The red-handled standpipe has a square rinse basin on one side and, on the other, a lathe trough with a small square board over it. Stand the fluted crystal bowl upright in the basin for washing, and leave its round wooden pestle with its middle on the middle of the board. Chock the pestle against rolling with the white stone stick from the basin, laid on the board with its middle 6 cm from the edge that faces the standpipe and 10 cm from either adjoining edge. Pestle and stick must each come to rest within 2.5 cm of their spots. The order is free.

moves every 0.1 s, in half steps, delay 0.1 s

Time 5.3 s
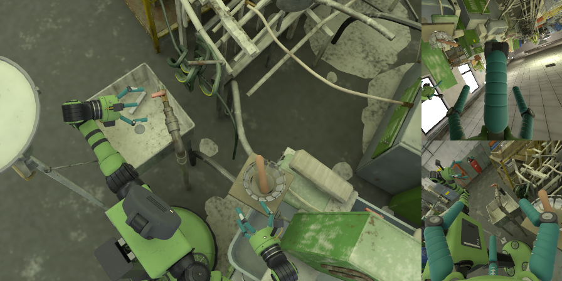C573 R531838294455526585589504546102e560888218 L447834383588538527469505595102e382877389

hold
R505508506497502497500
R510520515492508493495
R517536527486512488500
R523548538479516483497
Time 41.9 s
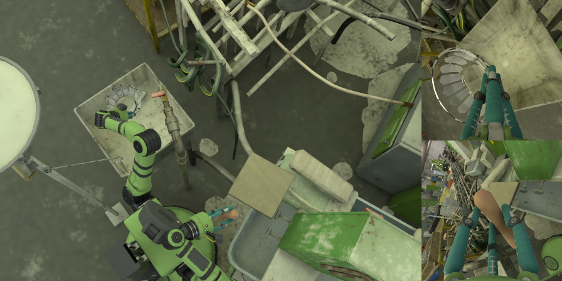C573 R519878297580543542533528410044e520879228 L413965422536584540550519415011e444884364

R500554497e500554500 L500548497e500552497
R502552496e500554500 L500544497e501550494
R500552497e500554500 L499546498e499552496
R500554497e500554500 L499548498e499552496
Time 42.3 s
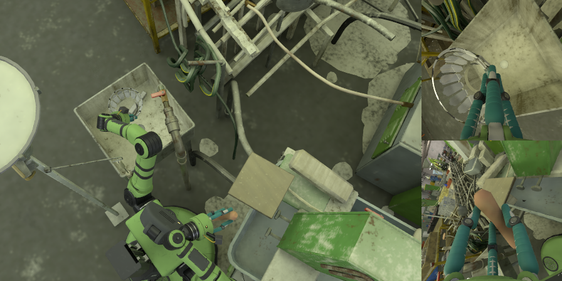C573 R519887297580543542533528410044e520888228 L413974422536584540550519415011e444893364

R500554497e500554500 L499548498e500552497
R500552497e500552500 L500546497e500552497
R500550497e500552500 L502544499e500550497
R500550497e500552500 L502544499e499550496
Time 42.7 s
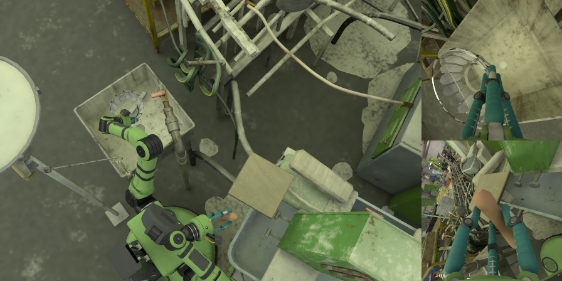C573 R519897297580543542533528410044e520899228 L413984422536584540550519415011e444904364

R500550497e498552501 L502544499e499550496
R500554497e500552500 L499548498e499550496
R500554497e500552500 L499548498e500550497
R500552497e500552500 L499546498e499550498
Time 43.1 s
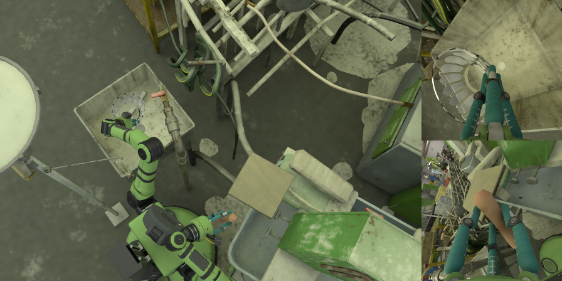C573 R519905297580543542533528410044e520906228 L413992422536584540550519415011e444910364

R500550497e500552500 L499544498e500550497
R502548499e498552501 L500542497e501550494
R500550497e498552501 L500546497e499550496
R500552497e500552500 L500548497e499550496
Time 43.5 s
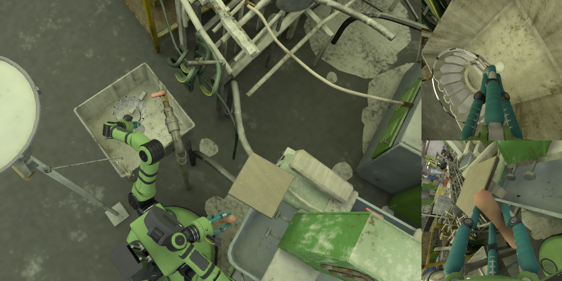C573 R519913297580543542533528410044e520914228 L413999422536584540550519415011e444919364

R500550497e500552500 L499546498e499550496
R500552497e500552500 L499546498e500552497
R500552497e500552500 L499544498e500550497
R500550497e500552500 L499544498e500550497
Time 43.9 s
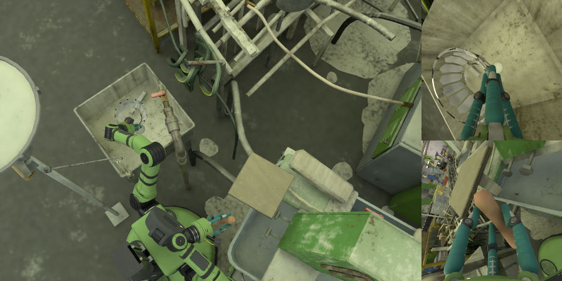C573 R519922297580543542533528410044e520923228 L413999422536584540550519415011e444927364

R500552497e500552500 L500546500e499550496
R500552497e500552500 L500546500e499550496
R502552499e500552500 L502546499e499550496
R502550499e498552501 L500544497e501550494
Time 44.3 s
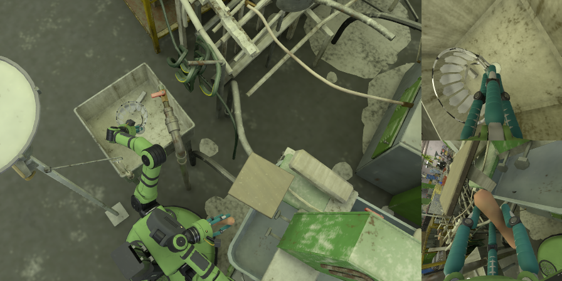C573 R519931297580543542533528410044e520934228 L413999422536584540550519415011e444938364

R502544499e497552503 L500540497e502550493
R500536497e494548502 L499530498e502546490
R500526497e496536501 L499520498e502534493
R500516497e497522500 L499510498e500520497
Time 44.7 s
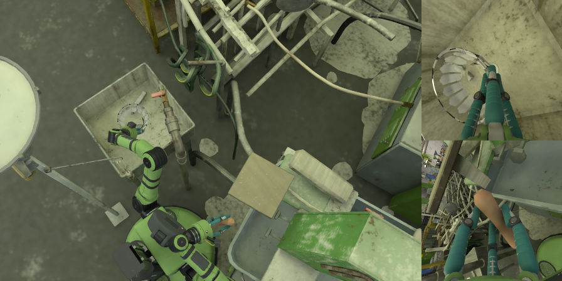C573 R519938297580543542533528410044e520940229 L413999422536584540550519415011e444944364

Re500510500 Le499508498
hold
hold
hold
L500498497
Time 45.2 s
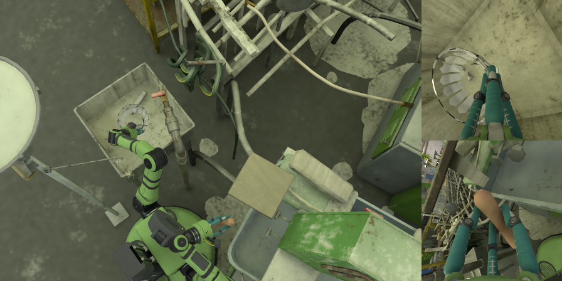C573 R519939297580543542533528410044e520942229 L413999422536584540550519415011e445947363

L499510486504504502500
L496526473504508502500
L500542459503512500500
L507550454501514502500
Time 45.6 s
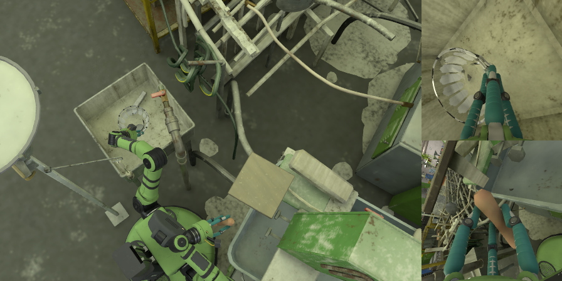C573 R519939297580543542533528410044e520942229 L413999418537584539547519414011e443947364

L512552457500514503500
L512548467500510503500
L508544478e483506511
L504536489e480508513
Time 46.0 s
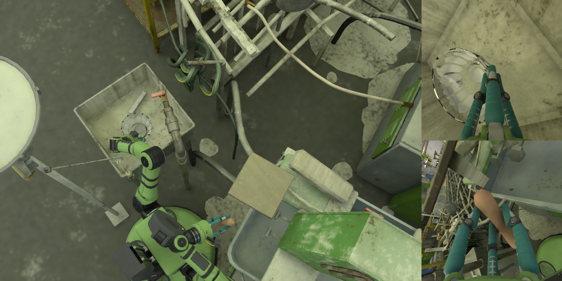C573 R519939297580543542533528410044e520942229 L414999413539585535541518411011e442947366

L501524494e485506510
L499508498504502502500e493502503
Le496500501
hold
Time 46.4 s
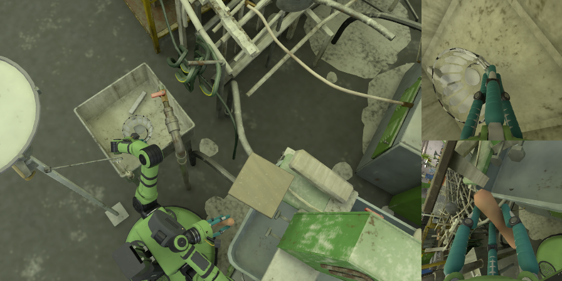C573 R519939297580543542533528410044e520943229 L415999412539585534541517410011e439948368

hold
hold
hold
L501496502
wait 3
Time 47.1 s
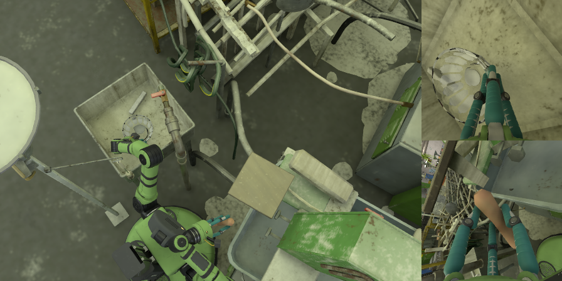C573 R519939297580543542533528410044e520943229 L415999412539585534540518410011e439949368

hold
L499498498
L499502498
L499506498
L499510498
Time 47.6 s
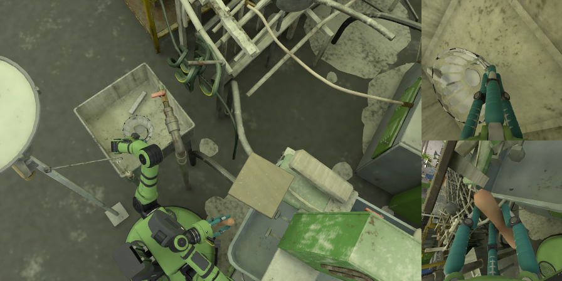C573 R519939297580543542533528410044e520943229 L415999412539585534540518410011e439949369

L499510498
L500510500
L500508500
L499494498
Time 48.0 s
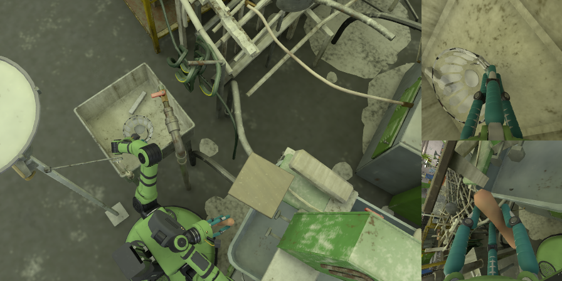C573 R519939297580543542533528410044e520943229 L415999412539585535540518410011e438949369

hold
hold
L500494500
hold
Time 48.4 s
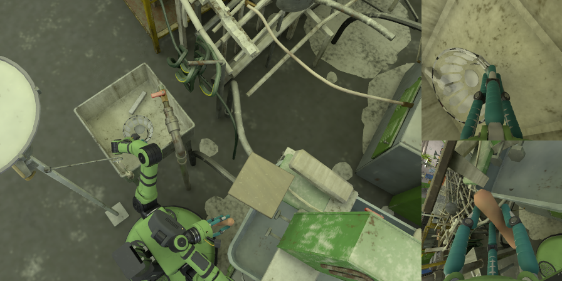C573 R519939297580543542533528410044e520943229 L415999412539585534540518410011e438949369

hold
L501498502500500500539
hold
L500500500
hold
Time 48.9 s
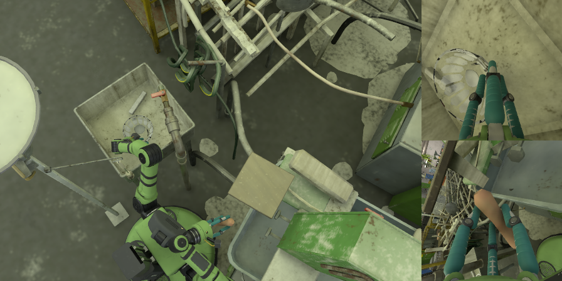C573 R519939296580543542533528410044e520943229 L415999412539585534540517410040e439950370

L499502498
L496482495
L492458493
L486432496500498500500
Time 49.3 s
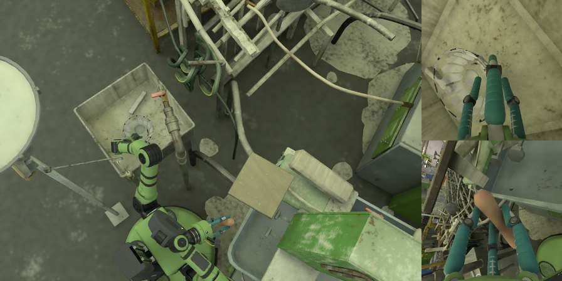C573 R519939297580543542533528410044e520943229 L414999412539585534540518410050e439949368

L480416503498494501505
L472420535496486501500
L466432573491478502508
L465452607487470503500
